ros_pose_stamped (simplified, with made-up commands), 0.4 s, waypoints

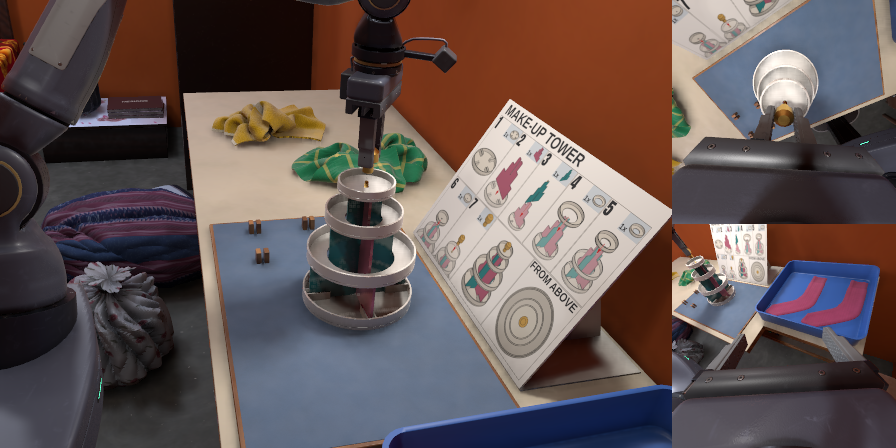R 354 -364 275, 66 54 -52, 58 -81 -11, 110. L 532 269 255, 0 0 -100, -46 -89 0, 26. Camera 348 -528 600, 15 86 -49, 99 -15 5
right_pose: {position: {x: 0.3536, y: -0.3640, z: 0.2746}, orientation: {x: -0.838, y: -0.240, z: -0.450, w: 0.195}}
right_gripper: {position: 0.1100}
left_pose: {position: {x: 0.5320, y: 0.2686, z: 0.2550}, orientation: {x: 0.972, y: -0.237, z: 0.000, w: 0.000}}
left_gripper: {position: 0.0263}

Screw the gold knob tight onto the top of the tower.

right_pose: {position: {x: 0.3537, y: -0.3641, z: 0.2745}, orientation: {x: -0.838, y: -0.240, z: -0.450, w: 0.194}}
left_pose: {position: {x: 0.5310, y: 0.2669, z: 0.2453}, orientation: {x: 0.972, y: -0.234, z: -0.003, w: -0.002}}
left_gripper: {position: 0.0205}
